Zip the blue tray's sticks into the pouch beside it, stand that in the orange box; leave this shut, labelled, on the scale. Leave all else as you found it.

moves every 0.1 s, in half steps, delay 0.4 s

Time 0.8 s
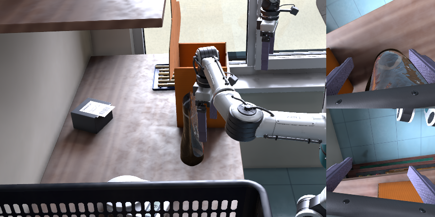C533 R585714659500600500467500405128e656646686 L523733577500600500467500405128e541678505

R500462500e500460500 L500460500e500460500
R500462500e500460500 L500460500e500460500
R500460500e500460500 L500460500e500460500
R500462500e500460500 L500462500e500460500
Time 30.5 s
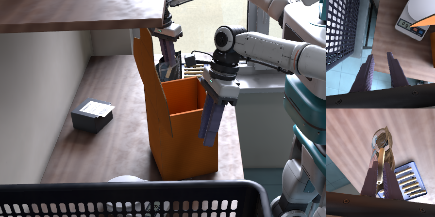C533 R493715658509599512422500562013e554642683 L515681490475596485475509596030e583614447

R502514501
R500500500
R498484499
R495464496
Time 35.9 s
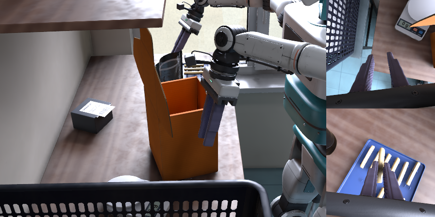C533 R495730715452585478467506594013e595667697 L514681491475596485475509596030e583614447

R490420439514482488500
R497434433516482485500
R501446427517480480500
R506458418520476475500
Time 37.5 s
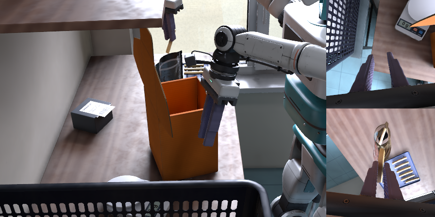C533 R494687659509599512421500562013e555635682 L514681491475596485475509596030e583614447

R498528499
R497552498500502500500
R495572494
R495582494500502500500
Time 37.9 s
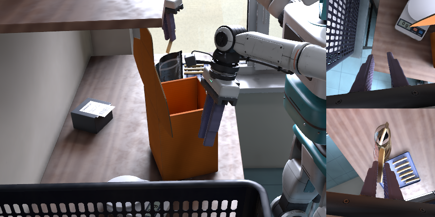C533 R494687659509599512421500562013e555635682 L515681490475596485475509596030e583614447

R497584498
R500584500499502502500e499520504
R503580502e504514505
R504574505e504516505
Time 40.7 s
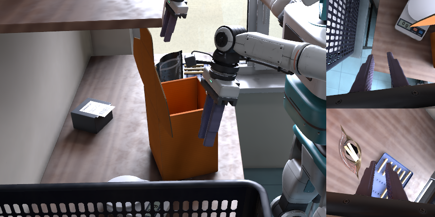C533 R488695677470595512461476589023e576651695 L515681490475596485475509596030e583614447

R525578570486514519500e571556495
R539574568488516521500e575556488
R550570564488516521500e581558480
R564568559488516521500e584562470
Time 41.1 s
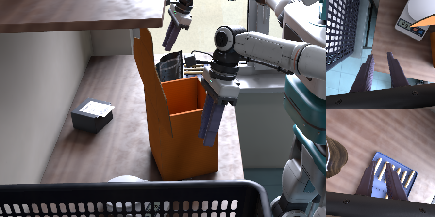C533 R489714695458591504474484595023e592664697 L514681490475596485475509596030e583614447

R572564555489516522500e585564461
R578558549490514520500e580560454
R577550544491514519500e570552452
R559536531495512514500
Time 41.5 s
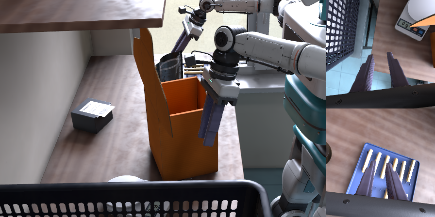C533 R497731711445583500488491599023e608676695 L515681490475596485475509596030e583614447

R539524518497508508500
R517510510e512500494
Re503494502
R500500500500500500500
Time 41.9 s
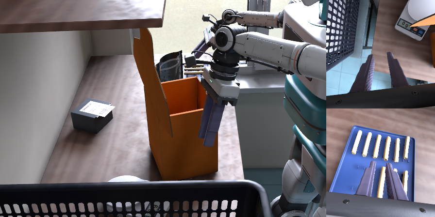C533 R514744721432573501500498600023e626690685 L515681491475596485475509596030e583614447

hold
R500502500
R498518499
R498534499
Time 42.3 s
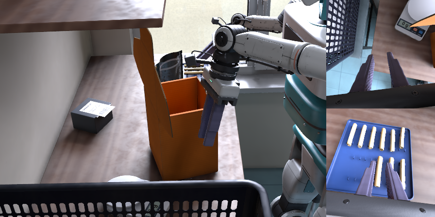C533 R519747724429571502503500600023e630691682 L515681491475596485475509596030e583614447

R501540498
R501538498
R500528500
R500518500500500500489
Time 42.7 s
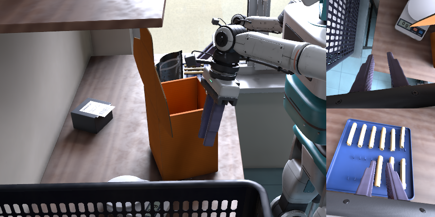C533 R519749724429571502503500600023e629692682 L515681490475596485475509596030e583614447

R500508500
hold
hold
hold
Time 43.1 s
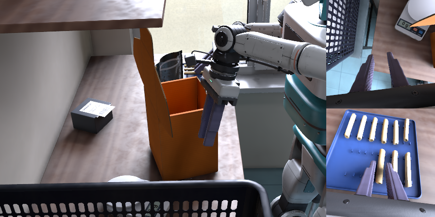C533 R519757724429571502503500600023e628695680 L515681491475596485475509596030e583614447

hold
hold
hold
R500496500
R500474500
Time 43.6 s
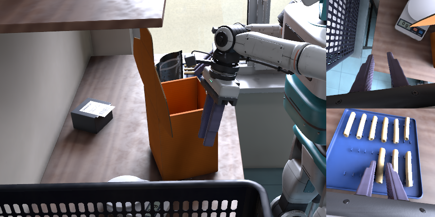C533 R519758724429571502504500600023e628695680 L515681491475596485475509596030e583614447

R494452501500496497500e500480510
R468450504497486490500
R439456503496476482500
R421458500495468476500
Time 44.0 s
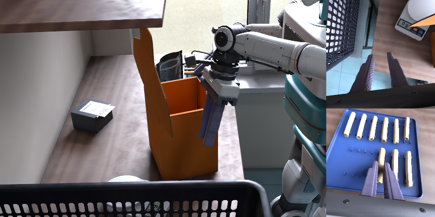C533 R519757724429571502503500600013e628695681 L515681491475596485475509596030e583614447

R419454496495466476500e365434550
R431440489497470480500e383432531
R445424480502476484500e414426519
R461410469504480491500e452428512
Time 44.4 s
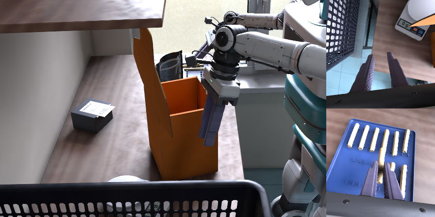C533 R512747724435576494493502600013e619687688 L515681490475596485475509596030e583614447

R472402460505484496500e477448508
R477396454507486497500e489472502
R480394453508486499500e484480501
R483398448508486499500e480478500
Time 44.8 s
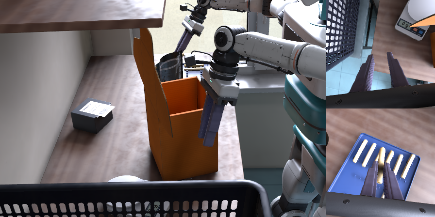C533 R497734722450584479471507595013e594672696 L514681491475596485475509596030e583614447

R488410442509486494500e476472500
R493422435513484489500e465466497
R497436426515480483500
R500448418518478479500
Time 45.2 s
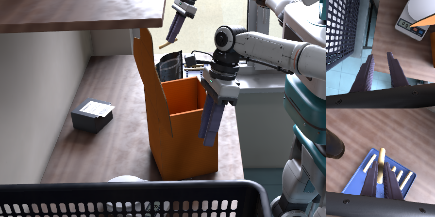C533 R491711712455586478460503592013e590663697 L515681491475596485475509596030e583614447

R505462412522478474500
R511476404524476470500
R515488397526474467500e432436468
R518496397529474464500e430428457
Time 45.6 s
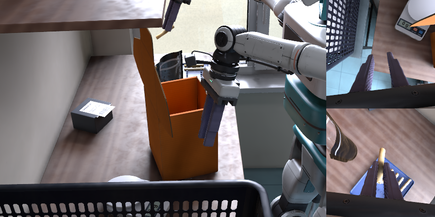C533 R489693698465592481449498586013e583656696 L515681491475596484475509596030e583614447

R518498404527476466500e429434448
R513500428519484474500
R507500456510490483500
R504502481
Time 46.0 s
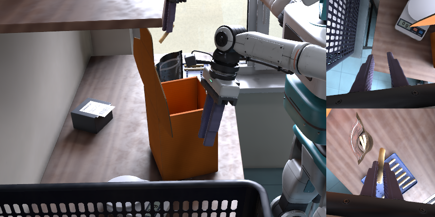C533 R491687676489599495433496574013e569644691 L515681491475596484475509596030e583614447

hold
hold
R499500502500500500500
hold
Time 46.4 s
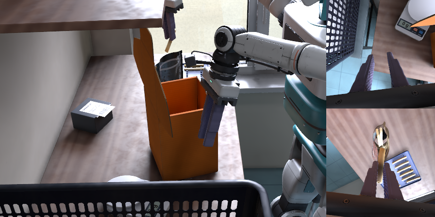C533 R494687660509599511423500564013e556633682 L514681490475596485475509596030e583614447

R500502500
R500512500
R498528499
R495552496500498500500
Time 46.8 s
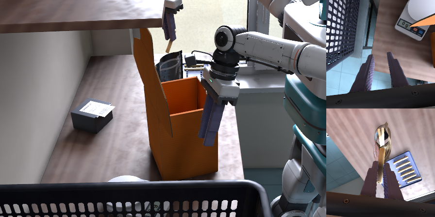C533 R494687660510599511423500564013e556633681 L515681491475596485475509596030e583614447

R496574495
R496582495
R497584498
R500582500e499518504
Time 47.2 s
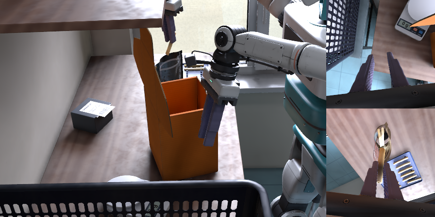C533 R494691659510599511423500564013e555635682 L515681490475596485475509596030e583614447

R503580502e499518504
R504574505499498502500
R504568508e504528508
R504548505e501528506
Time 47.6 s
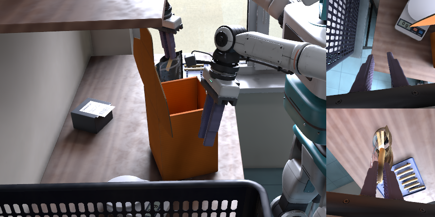C533 R493708658510599512422500563013e555640683 L515681491475596485475509596030e583614447

R503530502500500500504e500516503
R502514501e502504501
R500500500e500500500
R498482499e500496500
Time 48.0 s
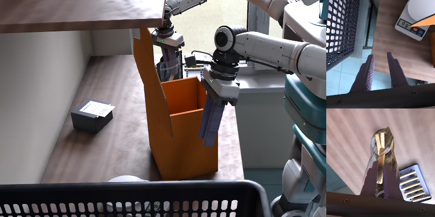C533 R494724660510599512422500563013e554644684 L515682491475596485475509596030e583614447

R498466496e504488501
R493436493
R491408489
R489390487
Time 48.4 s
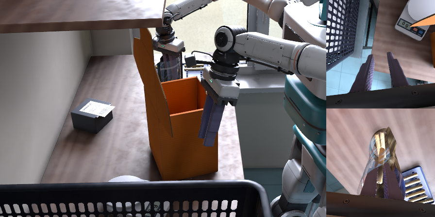C533 R494728660510599512422500563017e554647684 L515681490475596485475509596030e583614447

R490388490500502503506
R489396502504514515500
R488410521506526526500
R489436539504532535500
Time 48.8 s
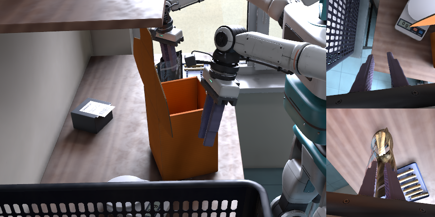C533 R493715658509599511422500563017e554643683 L515681491475596485475509596030e583614447

R491464553503532537500
R493492561498530533500
R492516569493528530500
R495542575490522525500
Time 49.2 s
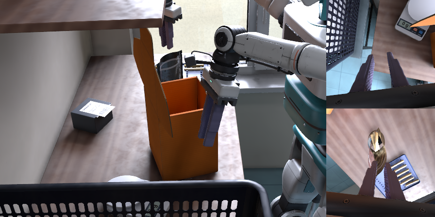C533 R491691659499599513429490570017e557638684 L514681490475596485475509596030e583614447

R497564582488518521500
R498580585486516519500
R499586586484514518500
R502586586484514518500e564558507
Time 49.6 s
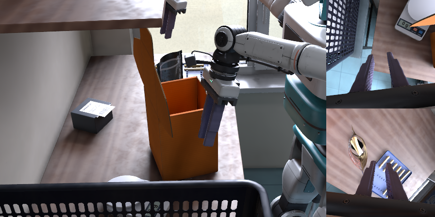C533 R489688672477596515453476585023e570646692 L515681490475596485475509596030e583614447

R506584584483514520500
R515580578483514520500
R530578578486514519500
R540574574488514521500e568556488
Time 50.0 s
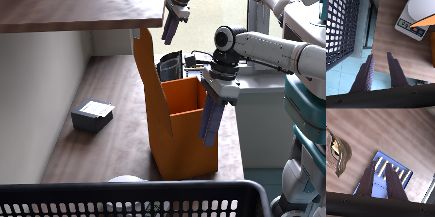C533 R489705691464593508467480592023e585658697 L515681491475596485475509596030e584614447

R551570569488516521500e571562480
R562566565488516521500e574562472
R571562559490516520500e572562466
R578556556490516520500e569560459
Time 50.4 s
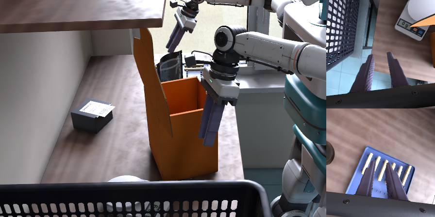C533 R492723709451587501480488597023e599670697 L514681491475596485475509596030e583614447

R578550549491516519500e561554457
R560538536495512514500e540540465
R538522523496506509500
R517510510
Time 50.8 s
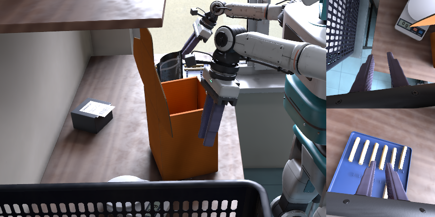C533 R506738724438578500494495600023e615684691 L515681491475596485475509596030e583614447

R503504502500502500500
R500500500
hold
hold
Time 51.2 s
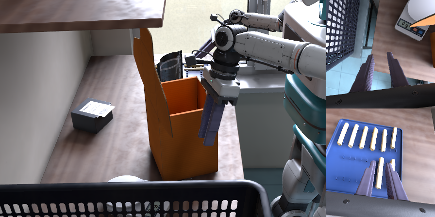C533 R519747732429571502502500600023e625693683 L515681491475596485475509596030e583614447

hold
R498516499
R497534500500498500500
R499542502
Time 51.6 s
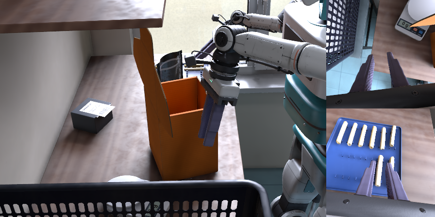C533 R520747732429571502503500600023e625693683 L515681490475596485475509596030e583614447

R500538500
R501528498
R500518500500500500489
R499508502
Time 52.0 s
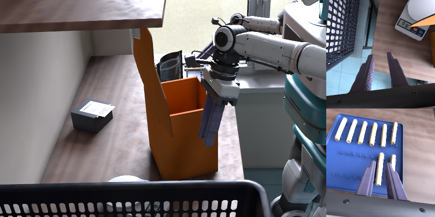C533 R520752732429571502502500600023e624694682 L515681490475596485475509596030e583614447

hold
hold
hold
hold
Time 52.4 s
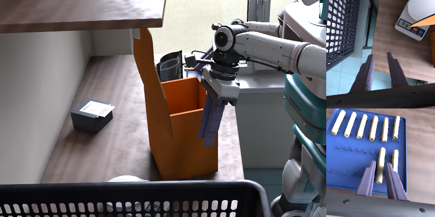C533 R520758732429570502502500600023e622697681 L515681491475596485475509596030e583614447

R500496500
R500474497e506494502
R496448492498500499500e509484509
R482434470495494494500e503468520
R467430444491488489500e492456529
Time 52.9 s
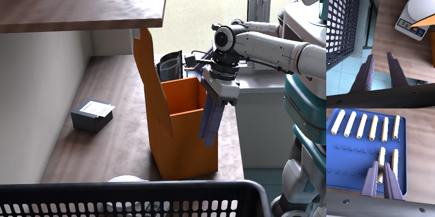C533 R520758732429571502502500600013e622697682 L515681491475596485475509596030e583614447

R454432424488486486500e474454533
R447436410486482485500e458456534
R443438404485480484500e445456534
R443438404485482484500e435456532
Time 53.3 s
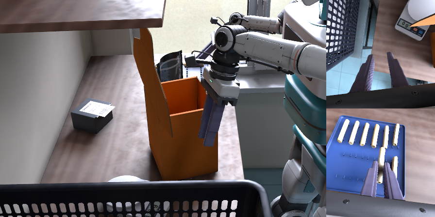C533 R518748729431572499501502600013e624693684 L515681490475596485475509596030e583614447

R447436407487482483500e430450528
R450434412490480483500e424446524
R459430421497480480500e420442518
R466428431504478481500
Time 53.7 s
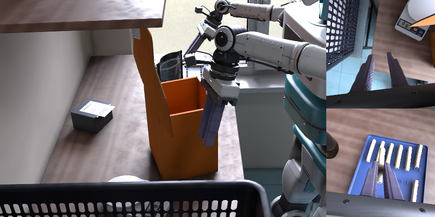C533 R507733710440579483489512599013e615683691 L515681490475596485475509596030e583614447

R475426440512478479500
R482420450524478478500
R492418460532476476500
R500416470538474475500
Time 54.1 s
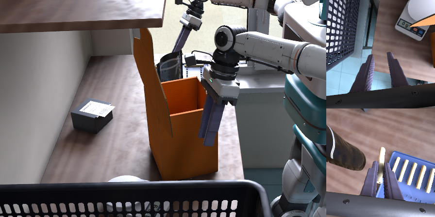C533 R496718691455585471477521595013e599671697 L515681491475596484475509596030e583614447

R506418475542472476500
R508426471542468476500e430422464
R509450457533460475500
R511476441523456472500
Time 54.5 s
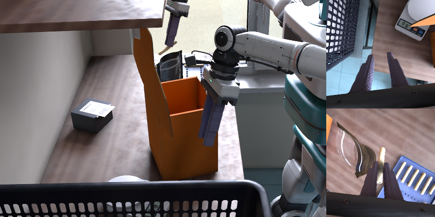C533 R491701680476595480464510593013e581655696 L515681491475596484475509596030e583614447

R510504435512458474500
R506516440502466480500
R506514465498480489500
hold
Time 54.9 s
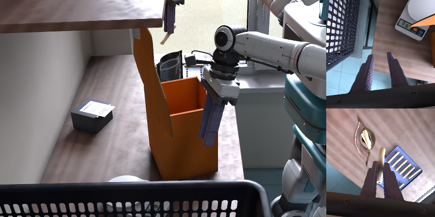C533 R493685672496600506441493580013e565639689 L515681490475596484475509596030e583614447

hold
R500500500
R498502499
R498512499
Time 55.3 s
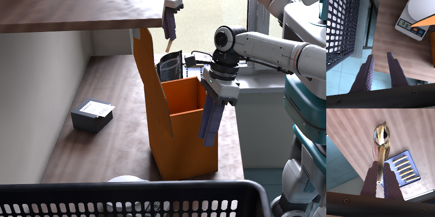C533 R495687660509599512422500563013e556634682 L514681490475596485475509596030e583614447

R498528499
R496552495
R495574494500498500500
R495584496e498518503
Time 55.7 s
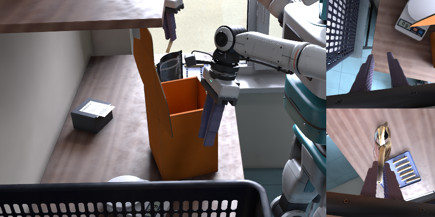C533 R495687660509599511422500563013e556634682 L515681490475596485475509596030e583614447

R498584499
R501582498
R503580502
R503574507
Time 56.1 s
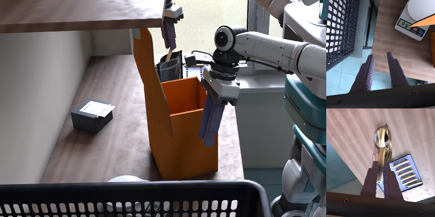C533 R494698659509599511422500562013e556638683 L515681490475596485475509596030e583614447

R505566506
R505550506
R502530504500500500504
R502514501
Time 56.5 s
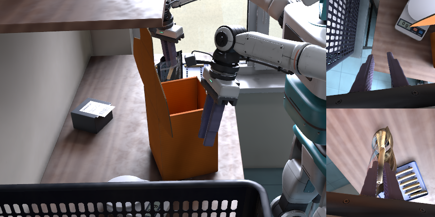C533 R494717659509599512422500562013e555643684 L515681490475596485475509596030e583614447

hold
hold
R498496499
R497482498
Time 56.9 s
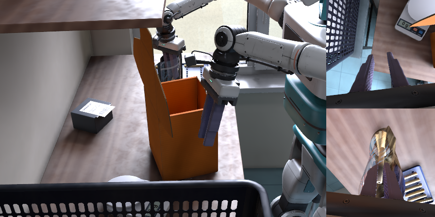C533 R495728660509599511422500562013e555646684 L515681491475596485475509596030e583614447

R495464496
R493434493e501474496
R491406489
R491390486
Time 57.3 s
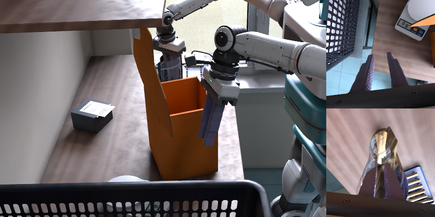C533 R495728660509599512422500562017e555646684 L515681491475596485475509596030e583614447

R490386490500502503506
R487394511502512514500
R488410533504524528500
R490436555503530537500
